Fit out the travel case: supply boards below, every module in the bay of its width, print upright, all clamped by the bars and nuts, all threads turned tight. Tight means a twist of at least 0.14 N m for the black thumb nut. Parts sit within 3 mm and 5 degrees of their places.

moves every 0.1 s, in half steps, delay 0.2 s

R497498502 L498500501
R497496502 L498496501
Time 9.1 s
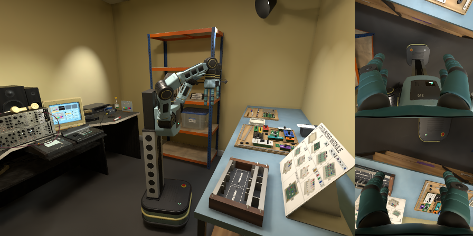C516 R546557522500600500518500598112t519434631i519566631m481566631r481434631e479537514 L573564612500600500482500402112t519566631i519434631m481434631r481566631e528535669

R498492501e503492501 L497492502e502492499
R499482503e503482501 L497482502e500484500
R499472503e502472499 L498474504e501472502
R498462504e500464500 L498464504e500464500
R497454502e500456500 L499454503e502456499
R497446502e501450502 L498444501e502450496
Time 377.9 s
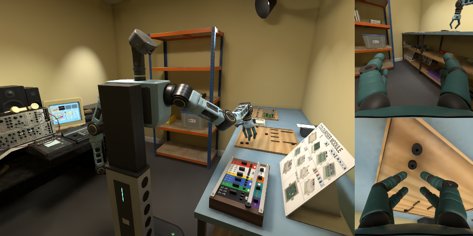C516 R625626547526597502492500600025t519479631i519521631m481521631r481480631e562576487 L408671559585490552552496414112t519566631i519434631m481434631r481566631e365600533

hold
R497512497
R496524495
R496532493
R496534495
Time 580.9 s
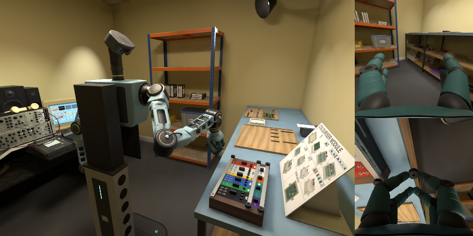C516 R551618479516596522420499560015t519484631i519515631m481505631r481493631e477582426 L377670564585490552552496414112t519566631i519434631m481434631r481566631e336600538

R466490346498510501500e415486500
R466488346498510501500e433492506
R466488346498510501500e446492508
R466488346498512501500e459488503
R466488347498512501500e469476492
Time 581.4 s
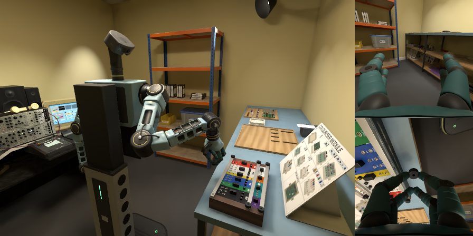C516 R543615442518596520426500567015t519484631i519515631m481505631r481493631e460582428 L377670564585490552552496414112t519566631i519434631m481434631r481566631e336600538

R468488351498510501500e477472485
R468488361498510501500
R475490387498508501500
R481492414498508501500
R488496449
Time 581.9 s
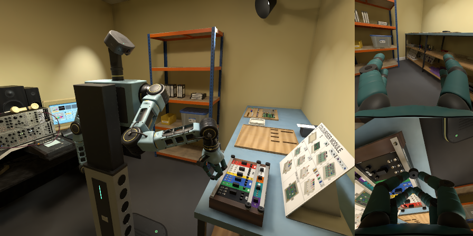C516 R536612412519596519431500572015t519484631i519515631m481505631r481493631e455576425 L377670564585490552552496414112t519566631i519434631m481434631r481566631e335600538

hold
Rt500503499i500493497m500495497r500505498
Ri500494498m500496498r500504498
hold
hold
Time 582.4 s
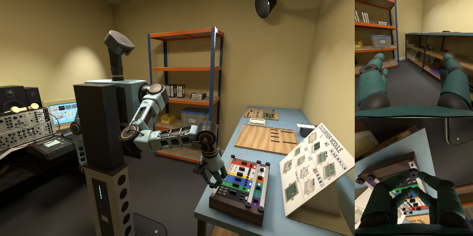C516 R535612406519597518432500574015t519484631i519515631m481505631r481493631e455575424 L377670564585490552552496414112t519566631i519434631m481434631r481566631e335600538

hold
hold
R503500503
R504500505
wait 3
R501516502
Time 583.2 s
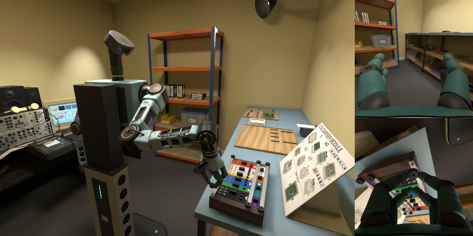C516 R535612406519597517432500574015t519484631i519515631m481505631r481492631e455575424 L377670564585490552552496414112t519566631i519434631m481434631r481566631e335600538

R501532504
R501540504
R501536504
R501526504
R501518502
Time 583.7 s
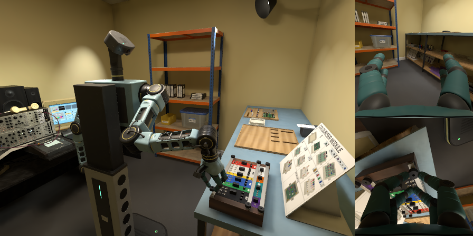C516 R535618406519597518432500574015t519484631i519515631m481505631r481492631e455576425 L377670564585490552552496414112t519566631i519434631m481434631r481566631e335600538

R501512502
R501510502
hold
hold
Ri500492497m500495497r500505498
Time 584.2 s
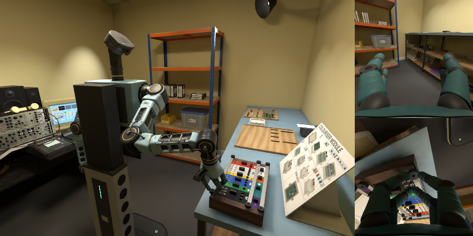C516 R535620407519597517432500574015t519484631i519516631m481505631r481492631e455577426 L377671564585490552552496414112t519566631i519434631m481434631r481566631e335600538

Rt500504499i500490497m500494497r500506498
Ri500490496m500493497r500507497
Rt500505499m500493497
hold
Rr500507497
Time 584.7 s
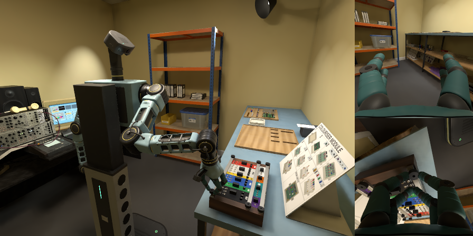C516 R535620407519597517432500574015t519484631i519515631m481505631r481493630e455577426 L377671564585490552552496414112t519566631i519434631m481434631r481566631e335600538

hold
hold
hold
hold
hold
R500498500
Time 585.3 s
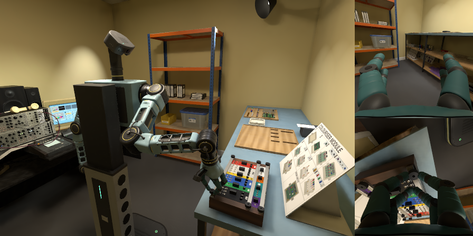C516 R535620407519597517432500574015t519484631i519515630m481505631r481493630e455577426 L377671564585490552552496414112t519566631i519434631m481434631r481566631e335600538

R501490502
R502484501500508500500
R502480501500518500500i500492498m500494498r500506498
R502482499500530500500t500503499i500494499m500496499r500504499
R503488497500540500500
R505492495500554500500m500496498
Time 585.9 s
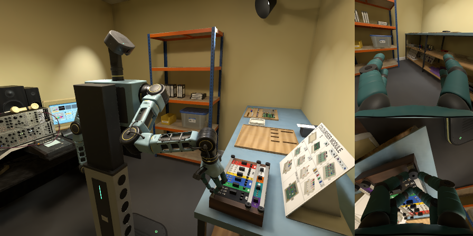C516 R535618406520597516437500578015t519484631i519515631m481505631r481493631e454577426 L377670564585490552552496414112t519566631i519434631m481434631r481566631e335600538

R505494495500570500500r500504498e495522518
R504494491500590500500
R503492489500608500500
R501492487500620500500t500505498i500493497m500494497r500505497e507530525
R500494485500626500500i500492497r500506497e515534525
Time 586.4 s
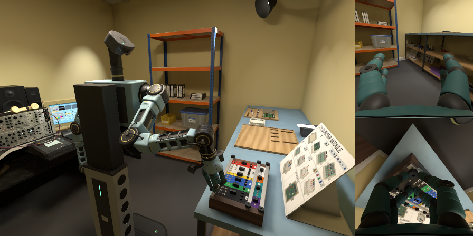C516 R536616404526597503489500599016t519483631i519515631m481505631r481492631e453581429 L377670564585490552552496414112t519566631i519434631m481434631r481566631e335600538

R498494486500628500500t500506498i500491497m500493497r500507497e525534522
R494494487500628500500e532532518
R491494490500628500500e540532518
R490494492500628500500
R488492495498628501500e543510499
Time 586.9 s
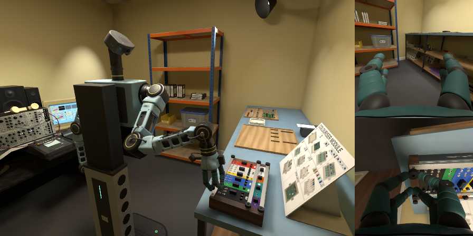C516 R535614400517597482574500568015t519484631i519515631m481505631r481493630e458588434 L377670564585490552552496414112t519566631i519434631m481434631r481566631e336600538

R487492497499628502500e536492482
R487494497499624502500e532484475
R487494499500616500500e523468463
R490494503500596500500e511456458
R493494504500574500500e503452460
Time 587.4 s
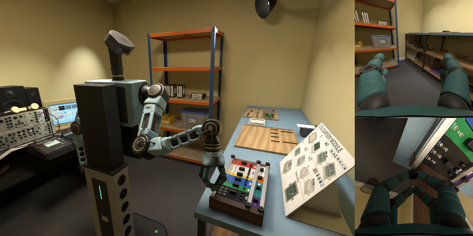C516 R532613399497597475600500491015t519484631i519515631m481505631r481493630e466587431 L377670564585490552552496414112t519566631i519434631m481434631r481566631e335600538

R493496504500544500500e499468473
hold
R499500502500506500500
R501500502t500504499i499493497m500495498r500505498
Rt500503499i499494498m500496498r500504499
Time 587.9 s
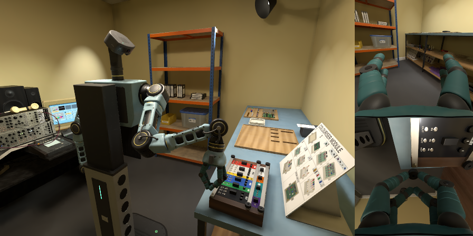C516 R530613400487597478587500451015t519484631i519515631m481505631r481493630e466581426 L377670564585490552552496414112t519566631i519434631m481434631r481566631e335600538

Ri499494498
R502508499t500504499i499494498
R503522497i499494498
R503534495
R503538495
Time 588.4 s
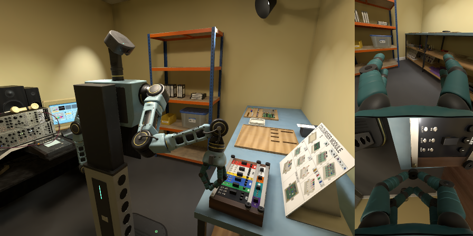C516 R531613400487597478587500451016t519483631i519515631m481505631r481492631e466582426 L377670564585490552552496414112t519566631i519434631m481434631r481566631e335600538

R501532498
R500522500
R501514502
R501510502
R501510502
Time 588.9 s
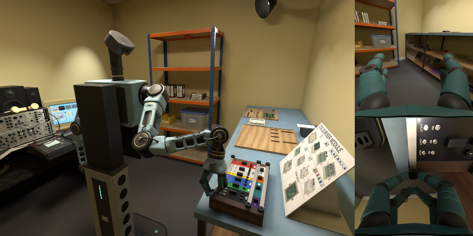C516 R531620399487597478587500451015t519483631i519515631m481505631r481492631e465583427 L377670564585490552552496414112t519566631i519434631m481434631r481566631e335600538

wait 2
Ri499493498m500495498r500505498
Rt500505498i499492497m500494497r500506497
Ri499492497m500493497r500507497
Rt500504499i499493498m500495498r500505498
R501500502498492501500t500501500i500498500m500498500r500501500
R502498501498478501500t500499500i500501500m500501500r500498500
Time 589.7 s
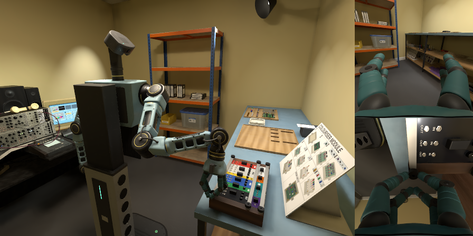C516 R531621399487597478587500451015t519483631i519515631m481505631r481493631e465583427 L377670564585490552552496414112t519566631i519434631m481434631r481566631e335600538

R506494500500442500500t500497500i500503500m500503500r500496500
R510490499500408500500t500495500i500505500m500505500r500495500
R513486503500382500500t500494500i500506500m500513500r500490500e452470492
R514486505500372500500t500498500e457492508
R516490506500368500500t500502500i500501500e467514522
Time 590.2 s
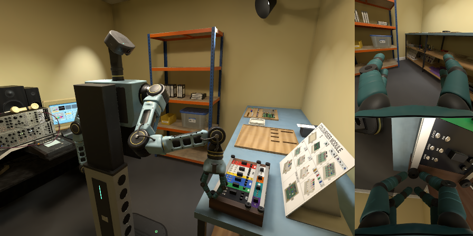C516 R533620399501597474600500504027t519478631i519521631m481513631r481485631e460579426 L377670564585490552552496414112t519566631i519434631m481434631r481566631e335600538

R516494506500368500500i500498500e473520524
R513498511500366500500e479518522
R511500511500368500500e487518520
R508500514500368500500e490506509
R506500515500368500500e499504504
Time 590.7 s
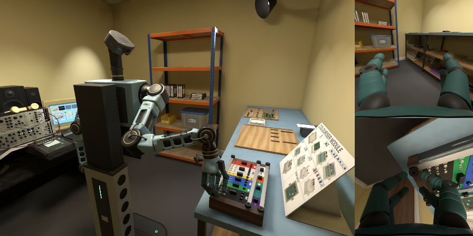C516 R536619400520597485561500579023t519480631i519520631m481519631r481481631e454582430 L377670564585490552552496414112t519566631i519434631m481434631r481566631e336600538

R503500518500366500500e502494493
R501500518500366500500e506484484
R497502518499368498500e510472475
R494502514499368498500e514466469
R491508513500368500500e521466469
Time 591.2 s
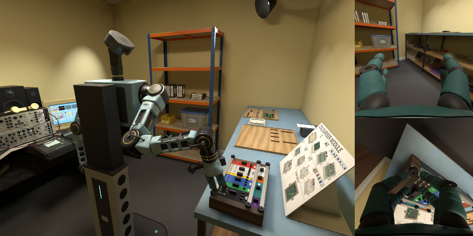C516 R537619404524597508468500595023t519480631i519519631m481519631r481481631e454580428 L377670564585490552552496414112t519566631i519434631m481434631r481566631e335600538

R491510511500374500500
R492508508500412500500
R495504505500452500500
R499500504500484500500
hold
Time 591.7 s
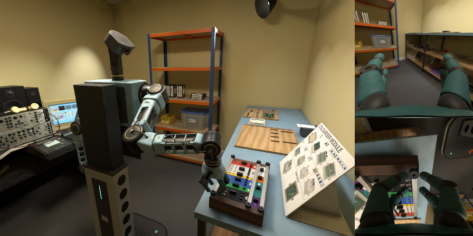C516 R535621406511597523411500545023t519480631i519519631m481519631r481481631e458574423 L377670564585490552552496414112t519566631i519434631m481434631r481566631e336600538

R501498502
hold
R501500502500504500500t500505500i500495500m500495500r500505500
R501502502500510500500
R502504501500518500500t500505500
R502502499500526500500t500503499i500496499m500496499r500503499
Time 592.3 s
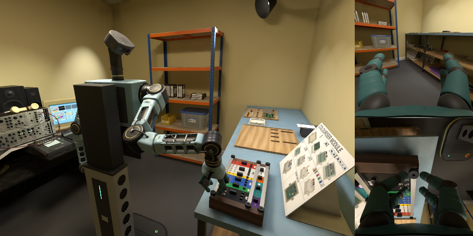C516 R535620406512597523411500545019t519483631i519518631m481517631r481482631e458574423 L377670564585490552552496414112t519566631i519434631m481434631r481566631e336600538

R506502498500550500500t500506497i500491496m500492496r500507497
R509502495500584500500t500509496i500486494m500488495r500511495e485536529
R510502491500614500500i500487495e487556545
R507500488500632500500t500509497i500486495m500493497r500508497e491560550
R505500486500638500500r500505498e494552547
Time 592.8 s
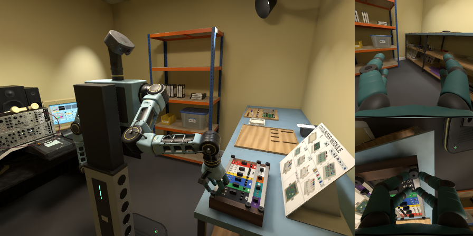C516 R536621405519597517433500574014t519485631i519515631m481507628r481492628e456579427 L377670564585490552552496414112t519566631i519434631m481434631r481566631e336600538

R502500485500640500500
R500500485498640501500
R496500485498640501500
R492500488498640501500
R491500488499640498500
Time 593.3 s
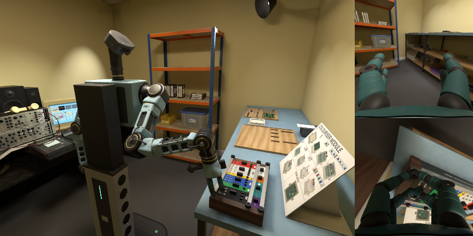C516 R537621402524597493527500596014t518485631i519515631m481506627r481493627e457589435 L377670564585490552552496414112t519566631i519434631m481434631r481566631e336600538

R487500491499640498500
R486500494499640498500
R484500496498640501500
R484500500498640501500e564520516
R485500504500638500500e530478465
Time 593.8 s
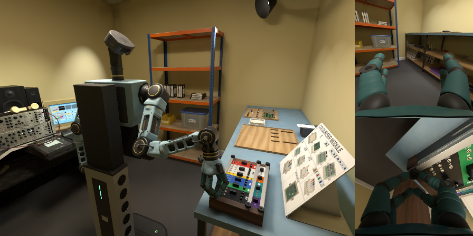C516 R534621399505597475599499516014t518485631i519516631m481506627r481493627e466596441 L377670564585490552552496414112t519566631i519434631m481434631r481566631e336600538

R486500508500638500500e498434418
R486500508500638500500e487406398
R487500512501640502500e497408412
R490500515500640500500e505424436
R492498517500640500500e509446458
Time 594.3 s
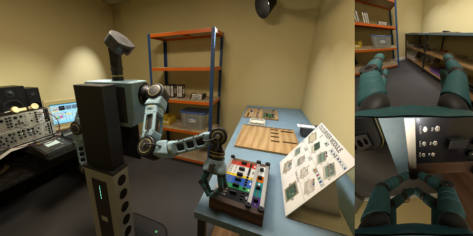C516 R530621400483597481573499432014t518485631i519515631m481506627r481493627e469585428 L377670564585490552552496414112t519566631i519434631m481434631r481566631e336600538

R497498518501640498500e510464475
R499500519501640498500e507482488
R503500518500640500500e503496497
R507500517500640500500e500510506
R511500516500640500500e495522514
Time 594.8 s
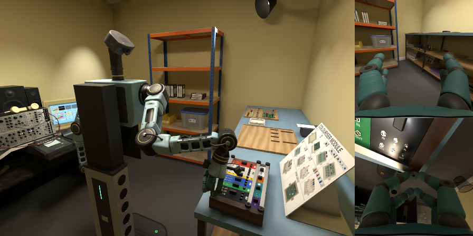C516 R529621403475597505479500402014t518485631i519515631m481506627r481493627e470577423 L377670564585490552552496414112t519566631i519434631m481434631r481566631e336600538

R512500513500640500500e491526519
R515500510500640500500e489534528
R517500508500638500500
R514500505500614500500
R509500502500570500500
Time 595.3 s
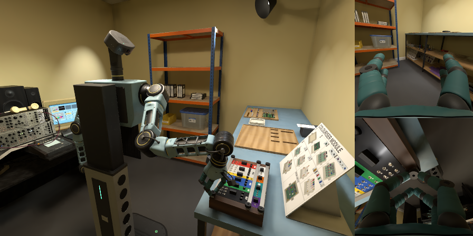C516 R532621406492597525405500468014t518485631i519515631m481506627r481493627e469583427 L377670564585490552552496414112t519566631i519434631m481434631r481566631e336600538

hold
R501500502
R501500502500502500500
hold
hold
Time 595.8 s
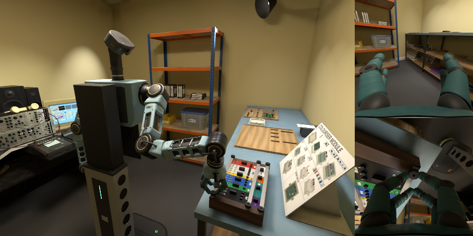C516 R533621407502597526400500509014t518485631i519515631m481506627r481493627e468586430 L377670564585490552552496414112t519566631i519434631m481434631r481566631e336600538

R499498502500492500500t500507498i499489496m500497499r500503499
R496496501500478500500t500502500i500496499m500499500r500501500
R494492500500440500500t500499500i500501500m500501500r500499500
R489488499498402501500t500497500i500503500m500503500r500497500
R487484497498374501500i500503500m500503500r500497500
R484484494500364500500t500498500m500503500r500497500
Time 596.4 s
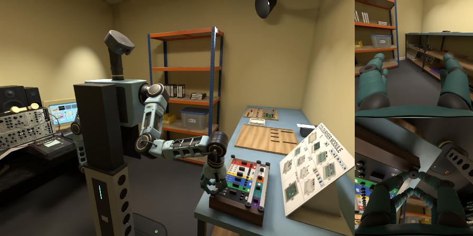C516 R532620407495597525402500480018t519483631i519517631m481507628r481492628e469583427 L377670564585490552552496414112t519566631i519434631m481434631r481566631e336600538

R487490491501362502500m500505501r500495501
R489494489501360502500m500507502r500494502
R492498488501360502500m500508503r500493503
R496498486502360499500r500494502
R500498485502362499500i500501500m500504502
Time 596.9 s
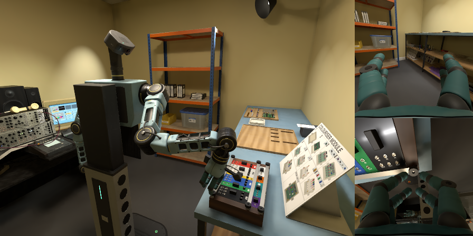C516 R529618404477597511456499410022t519481631i519519631m481513629r481486629e470573420 L377670564585490552552496414112t519566631i519434631m481434631r481566631e336600538

R502498485502362499500m500503501e480468487
R505498486500362500500e474484495
R509500487500360500500e469498502
R512500491500360500500e464520514
R514498492501360502500e464542528
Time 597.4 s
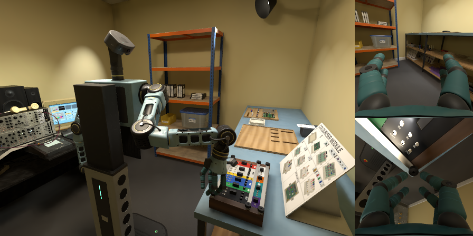C516 R530618400479597486554500416022t519481631i519520631m481519631r481481631e465567418 L377670564585490552552496414112t519566631i519434631m481434631r481566631e335600538

R515498496500360500500e464560541
R516500500500360500500e466568549
R516502504498360501500e467558546
R516500506498360501500e472546541
R515500508498360501500e474528532
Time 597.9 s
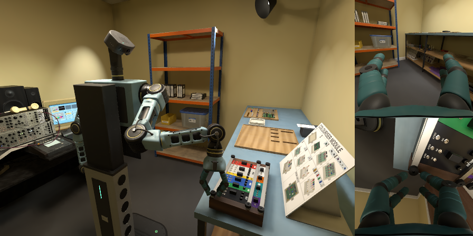C516 R533618399501597475600499504023t519481631i519520631m481519631r481481631e458578425 L377670564585490552552496414112t519566631i519434631m481434631r481566631e335600538

R513500511498362501500e480520524
R509500512498362501500e486516518
R508500514500360500500e491504507
R505500517500360500500e501502502
R503500518499360498500e506492490
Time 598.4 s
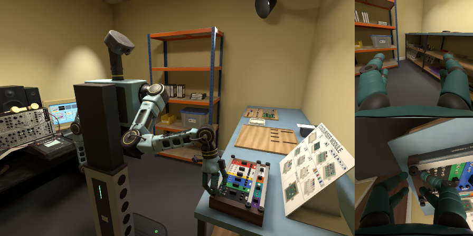C516 R537618401523597490540500592023t519481631i519520631m481519631r481481631e454582430 L377670564585490552552496414112t519566631i519434631m481434631r481566631e336600538

R499504519499360498500e509482481
R497506518500360500500e513470472
R492510515500360500500e520466468
R491512513500368500500
R492508510502406499500
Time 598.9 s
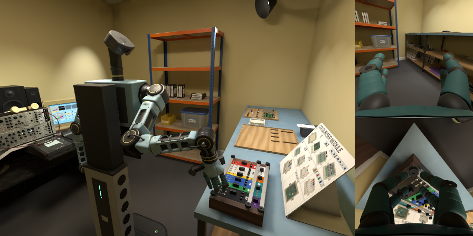C516 R537619405522597513450500587023t519481631i519520631m481519631r481481631e456578426 L377670564585490552552496414112t519566631i519434631m481434631r481566631e336600538

R495504505500450500500
hold
hold
hold
hold
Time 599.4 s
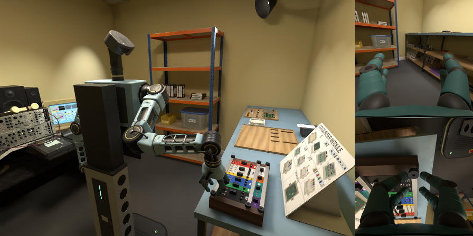C516 R535620406513597522413500550023t519481631i519520631m481519631r481481631e458575423 L377670564585490552552496414112t519566631i519434631m481434631r481566631e335600538

R502502501500506500500t500505500i500494500m500495500r500504501
R502504501500512500500
R502502501500522500500r500504500
R504502499500536500500t500502498i500496498m500496498r500503498
R507502496500570500500t500506497i500491496m500492497r500507497
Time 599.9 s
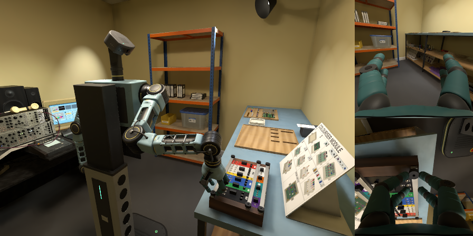C516 R535621406514597522417500555017t518484632i519517632m481515631r481484631e458575424 L377670564585490552552496414112t519566631i519434631m481434631r481566631e335600538

R508502492500608500500t500509496i500487494m500489495r500510495e481532530
R509500487500634500500r500509496e480540539
R506498486500644500500t500509497i500486495m500493497r500507497e486542539
R502498485498648501500i500487495e496542538
R500498484498648501500e508542535
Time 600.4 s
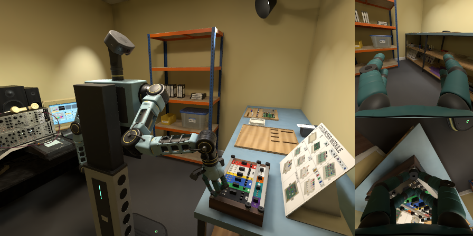C516 R537621403525597504487500599014t518485630i519516631m481506627r481493627e454582430 L377670564585490552552496414112t519566631i519434631m481434631r481566631e336600538

R496498485500648500500e520542534
R492498486499648498500e531542531
R489498489498648499500e543542530
R487500491498650501500e555540528
R484498496498650501500e566536528
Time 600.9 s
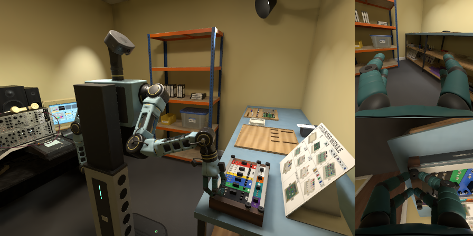C516 R535621399515597479582500557014t518485630i519516631m481506627r481493627e459591437 L377670564585490552552496414112t519566631i519434631m481434631r481566631e335600538

R483498498500650500500e574532527
R484498502500648500500e552502494
R485498506500648500500e519454441
R486498508499648502500e497414405
R484498511501648502500e495404406
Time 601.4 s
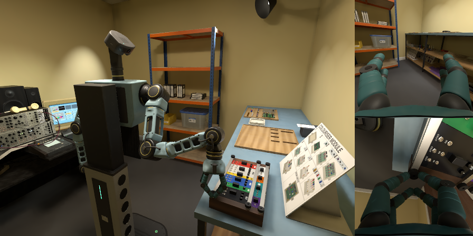C516 R531621399489597477588499453014t518484631i519515631m481506627r481493627e470594438 L377670564585490552552496414112t519566631i519434631m481434631r481566631e335600538

R487498514501648502500e505416426
R492498517502648499500e509438450
R495498518502650499500e510458468
R499498519502650499500e506478484
R503498518500650500500e503496497
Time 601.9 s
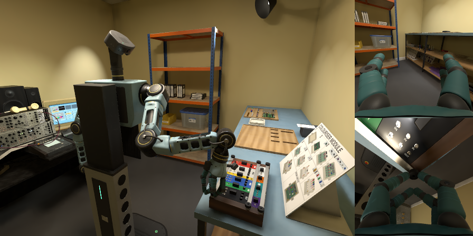C516 R529621402474597497510500401014t518485631i519515631m481506627r481493627e470578423 L377670564585490552552496414112t519566631i519434631m481434631r481566631e336600538

R507498519500648500500e498512509
R511498516500648500500e491518513
R512498513500648500500e484520517
R515498510500648500500e482530524
R517498508500640500500e482538532
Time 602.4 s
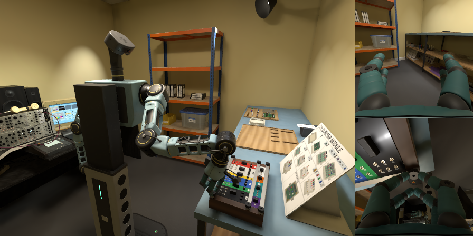C516 R531621406488597523411500455014t518485631i519515631m481506627r481493627e470580424 L377670564585490552552496414112t519566631i519434631m481434631r481566631e335600538

R512498505500600500500
R505498503500554500500
hold
hold
hold
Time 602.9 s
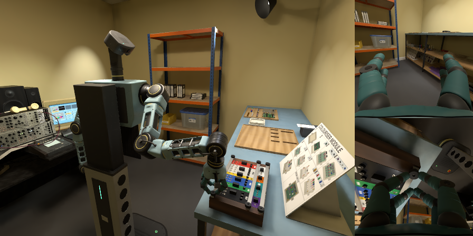C516 R533621407502597526400500509014t518485631i519515631m481506627r481493627e467585429 L377670564585490552552496414112t519566631i519434631m481434631r481566631e335600538

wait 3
R499496502
hold
hold
R497496503500492500500t500504499i499493498m500498500r500502500
R495494504500478500500t500499500i500499500m500501500r500501500
R492490502500440500500t500498500i500502500m500502500r500498500
R487486499500402500500t500497500i500503500m500503500r500497500
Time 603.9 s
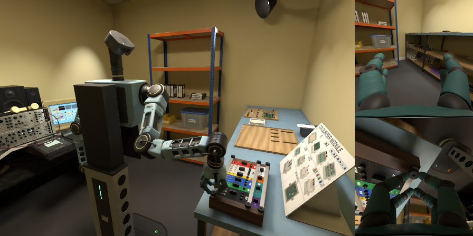C516 R533621407500596526400500501017t518483631i519516631m481507628r481493628e467585428 L377670564585490552552496414112t519566631i519434631m481434631r481566631e335600538

R485484498500376500500
R486486494500364500500t500499500m500503500r500497500
R487490491500362500500m500507502r500494502
R491494488500360500500i500501500m500508502r500493502
R492496488500360500500m500508503r500493503
